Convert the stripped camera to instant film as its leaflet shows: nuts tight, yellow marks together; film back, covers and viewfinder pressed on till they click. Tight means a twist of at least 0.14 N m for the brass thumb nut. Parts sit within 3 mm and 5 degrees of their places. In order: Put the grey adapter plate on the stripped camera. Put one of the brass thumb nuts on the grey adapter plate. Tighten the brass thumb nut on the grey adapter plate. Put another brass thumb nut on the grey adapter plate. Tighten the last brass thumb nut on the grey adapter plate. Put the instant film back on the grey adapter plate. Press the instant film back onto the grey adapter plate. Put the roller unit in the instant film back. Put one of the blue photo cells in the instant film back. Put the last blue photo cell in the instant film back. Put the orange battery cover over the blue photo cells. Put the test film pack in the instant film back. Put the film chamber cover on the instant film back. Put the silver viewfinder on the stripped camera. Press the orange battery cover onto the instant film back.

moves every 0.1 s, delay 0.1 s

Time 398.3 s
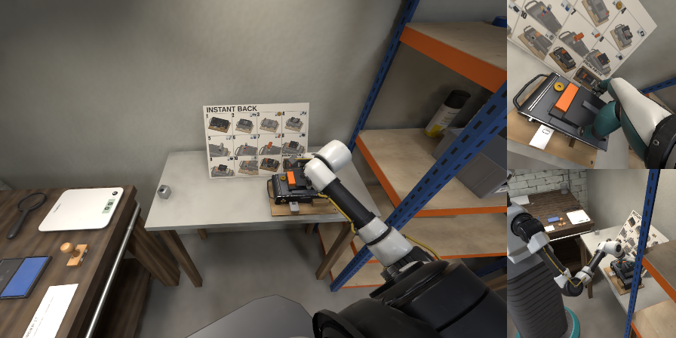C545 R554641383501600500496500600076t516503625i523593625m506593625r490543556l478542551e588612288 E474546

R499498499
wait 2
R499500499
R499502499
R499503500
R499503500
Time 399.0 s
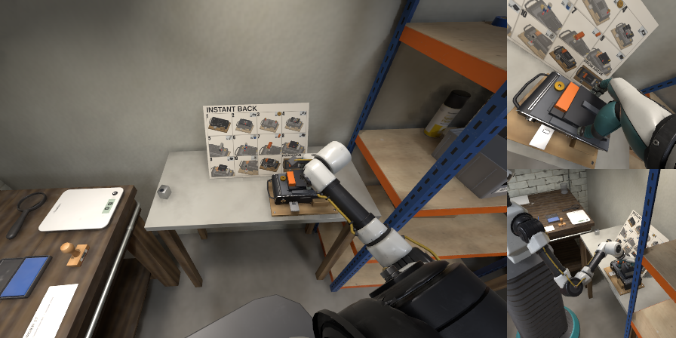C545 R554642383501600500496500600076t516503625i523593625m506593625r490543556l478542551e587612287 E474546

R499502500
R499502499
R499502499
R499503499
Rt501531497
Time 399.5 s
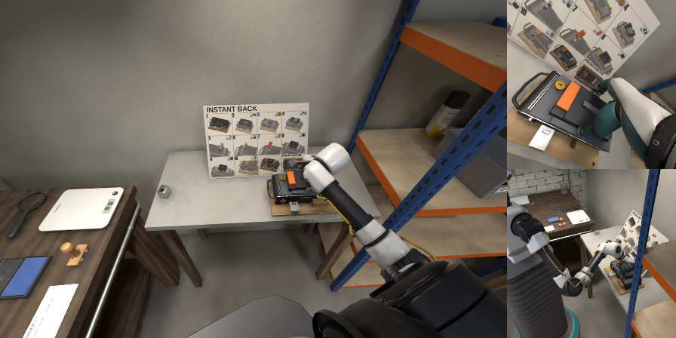C545 R554644384501600500496500600076t516503625i523593625m506593625r490543556l478542551e587613287 E474546

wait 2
R499500499499500500500t500516500i500492501m500492500
R499499499t500501500i500501500m500500501
Rt500498500i500502500m500502500
R499497499t500496500i500504500m500504500
R499491499t500491500i500507500m500508499r500499502l500499501
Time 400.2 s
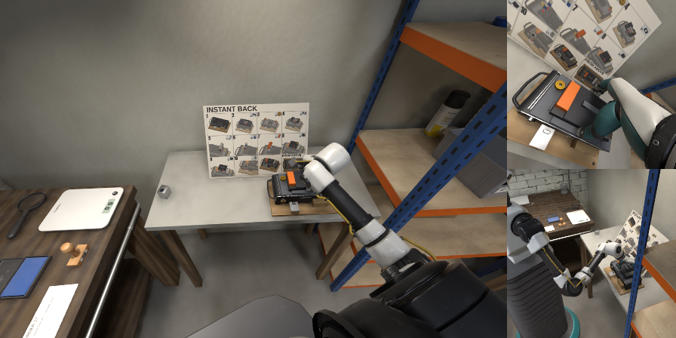C545 R554644383501600500496500600080t516500624i523595625m506595626r490543556l478542551e587613287 E474546

R499483500r500498506l501498505
R499480500t499496500i500502500m500502500r500499504l500499503
R499482499i500499500r500499503l501498505
R499486499i500498500r500499505l500499504
R499491500t500501500
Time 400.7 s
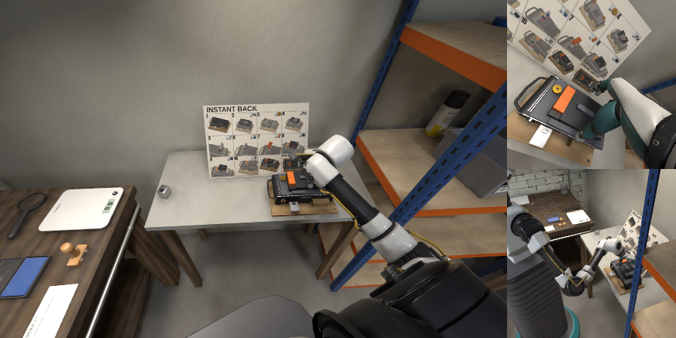C545 R554636383501600500496500600093t515493624i524600625m506600625r490541561l478540556e590609289 E474546

Rr500500504
Rl501500501
Rr500500501l501500501
Rr500500501
R498498500t500505500i500493500m500495500
R491495502500497500500t500512500i500487500m500489500
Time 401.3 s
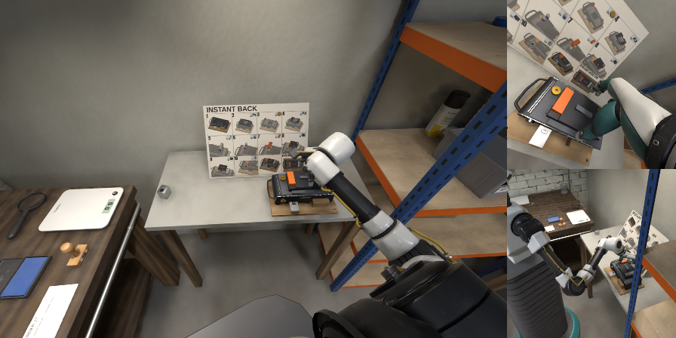C545 R554635383501600499496501600091t515494625i524599625m506600626r490540566l479539559e590608290 E474546

R482492505500494500500i500488500m500489500
R471490508500490500500t500510500i500488500m500488500
R462490511500487499500t500511500i500490500m500488500
R454493513500484499500t500510500i500495500m500494500
R451497515500482500500t500503500i500496500m500495500
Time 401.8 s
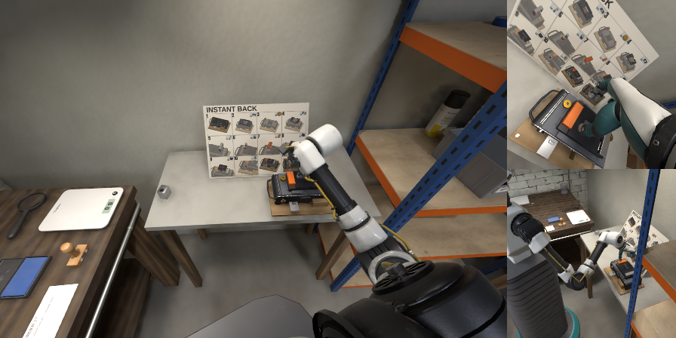C545 R541632387501600499480501598056t515511625i523580625m506582626r490540566l479539559e577614295 E474546

R453502514500482500500t500502500m500497500
R460506512501485500500
R470507508501489500500t500512498i500494499m500494498r500500498l500500498
R479506505501492500500t500503500i500498500m500498500r500500499l500499500
R489502502t499500500i500501500m500501500r500500501l500500501
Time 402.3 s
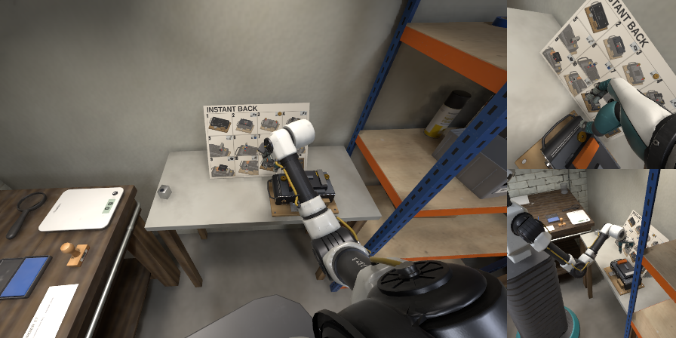C545 R521634394501600500454501589042t515519624i523575625m506576625r490540565l479539559e553618303 E474546

Rt500495501r500500501l500500501
R499498499
Rt500499500
B500500501
B500500508
B500500523
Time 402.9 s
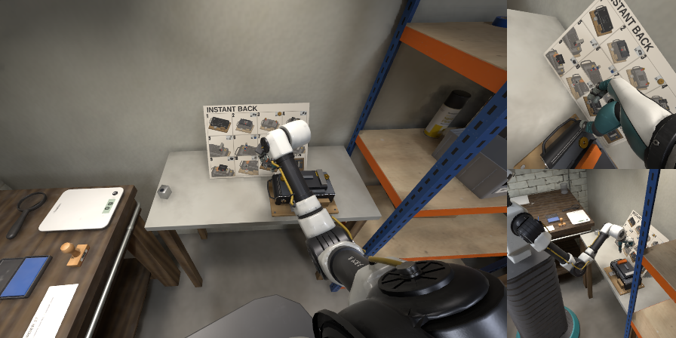C545 R519635395501600500453501588047t515516625i523578625m506578625r490540566l478539560e550618303 E474546

B499500539
B499500553
B499500562
B499500570
B499501571
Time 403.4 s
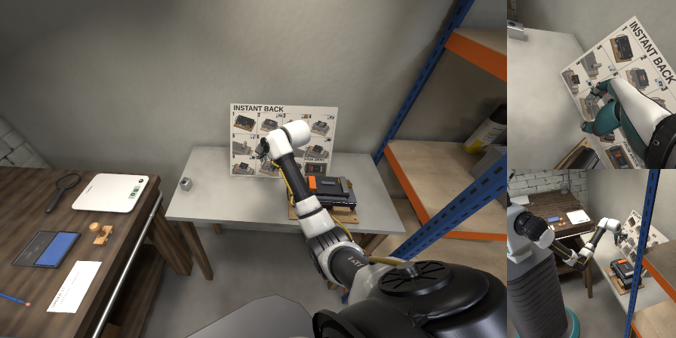C545 R519635395501600500453501588047t515516625i523578625m506578625r490540566l478539560e549618303 E474546

B499501569
B499500561
B499500550
B500500536
B500500519
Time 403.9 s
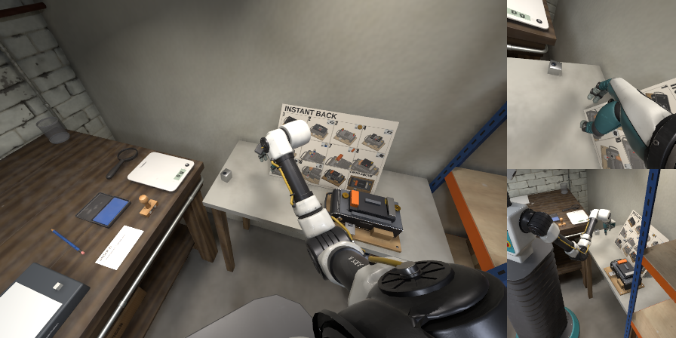C545 R519635394501600500453501588047t515516625i523578625m506578625r490540566l478539560e550618303 E474546

hold
hold
R498498499 B500500500
R492500501501497499500
R484503503501494498500
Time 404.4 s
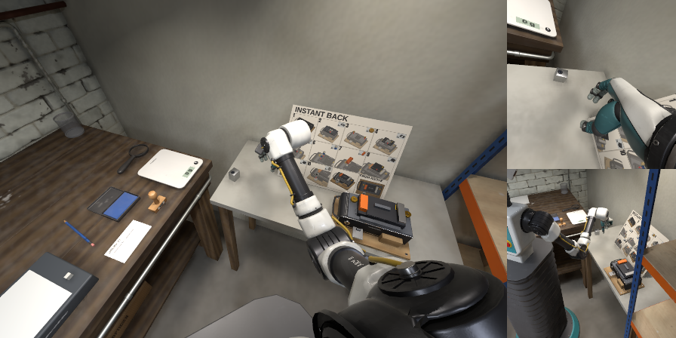C545 R519635395501600500453501588047t515516625i523578625m506578625r490540566l478539560e549618303 E474546

R474506506502491497500
R467509508503488496500
R462510510504486495500
R458511511505485495500
R458511511505485495500
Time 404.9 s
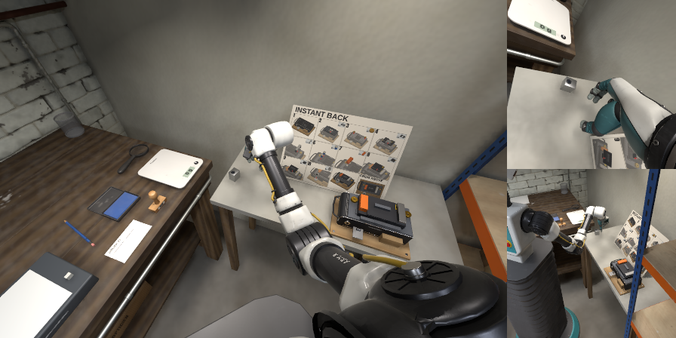C545 R506640399507600504438501578047t515516625i523578625m506578625r490540566l478539560e536616306 E474546

R461511510505485496500
R468508508505488497500
R476506505504491498500
R485503503503494499500
R491501501502496499500
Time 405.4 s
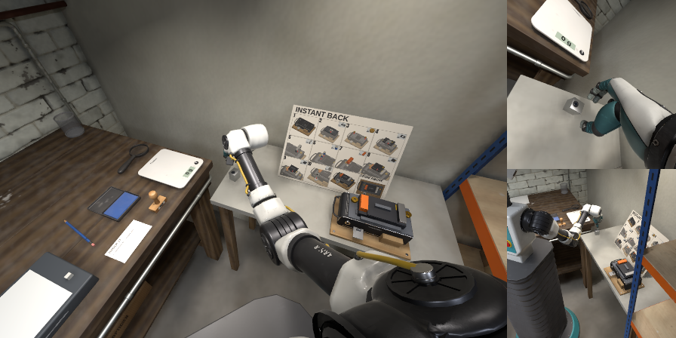C545 R488645404512598514422500562047t515516625i523578625m506578625r490540566l478539560e522610309 E474546

R494500500
hold
hold
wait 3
R500498498500499500500
hold
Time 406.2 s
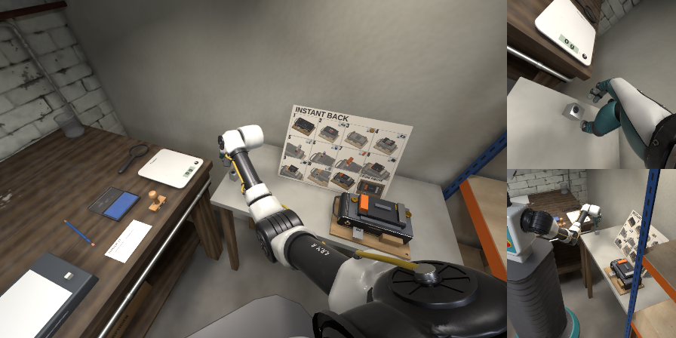C545 R485646405512598516419500559047t515516625i523578625m506578625r490540566l478539560e520609310 E474546

hold
hold
R500509499
R499520499
R499524499
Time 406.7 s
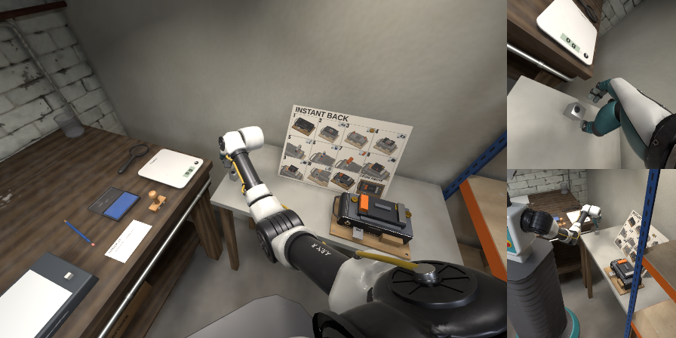C545 R485649405512598516419500558047t515516625i523578625m506578625r490540566l478539560e520609310 E474546

R499521499
R500515499
R500509498
hold
hold
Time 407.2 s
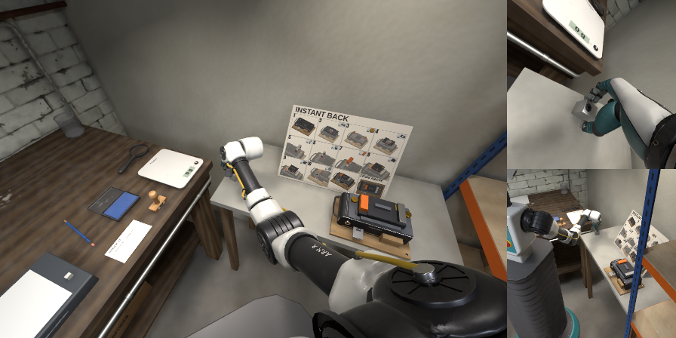C545 R485658405512598516419500558047t515516625i523578625m506578625r490540566l478539560e521609309 E474546

R499498499
hold
Rt500506500i500495500m500495500
hold
Rm500495500
Rt500505500i500496500m500495500
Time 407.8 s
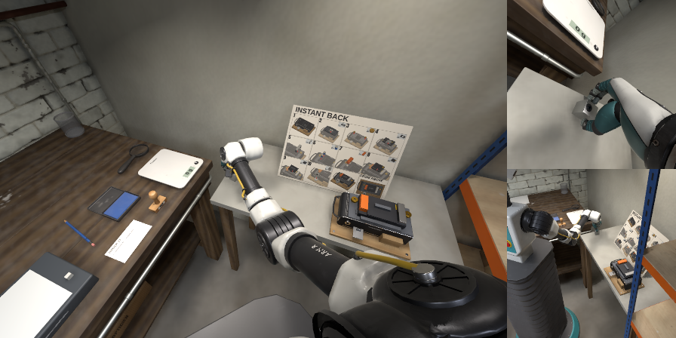C545 R485658405512598516419500558039t515520625i523574625m506574625r490540566l478539560e520609309 E474546

Rt500505500i500496500m500495500
Rt500505500i500496500m500495500
Rt500505500i500496500m500495500
Rt500500499i500496500m501500500
Rt500506499i500498500m500498499
Rt501515496i499495498m500494497r500500498l501500498
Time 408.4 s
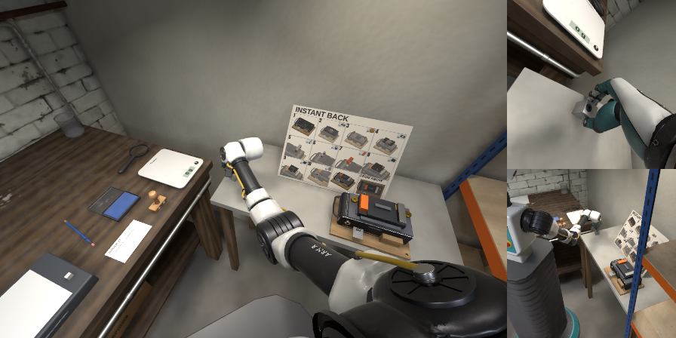C545 R485658405512598516419500558030t515524625i524569625m506569626r490540566l478539560e520609309 E474546

Rt502523493i499492497m499490496r500500497
Rt502522493i499491497m500490496l501500497
Ri499490498m500489497r500500497
Rr500500497l501500497
hold
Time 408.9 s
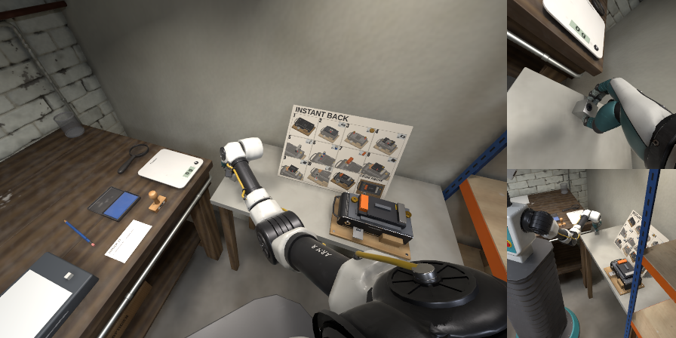C545 R485659405512598516419500558027t515527624i524569625m507569625r490540563l479539557e520610309 E474546

Rm499489496r500500497l500500498
Rl500500498
R500497499
R501490498r500501498l500501498
R502484496
R505484493501498500500
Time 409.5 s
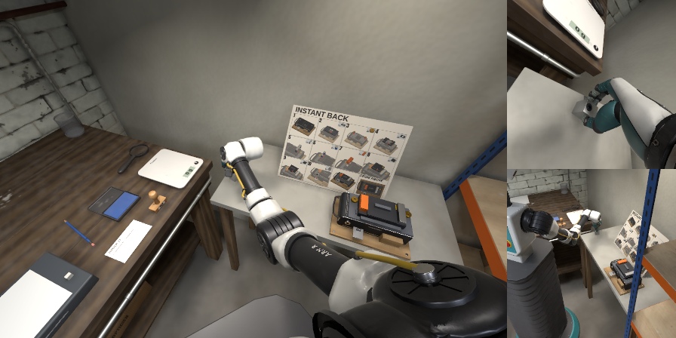C545 R485657405512598516419500558027t515527624i523569625m506569625r490540559l479539553e521610309 E474546

R510488488500497500500r500501499l500501499
R517488482500494500500
R523486476500492500500
R529483471500490500500r499501499l500501499
R533480467499489500500
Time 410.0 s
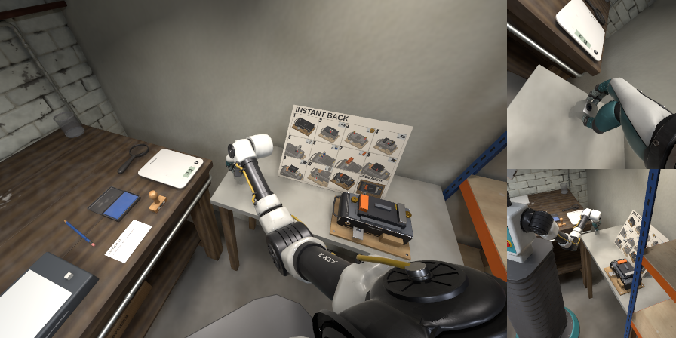C545 R492651399510598518415500552027t515527624i523569625m506569625r491541557l478541551e528616304 E474546

R535479465499488500500
R536479464499488500500
R536479464500488500500
R536478464500487500500
R536478463499487500500
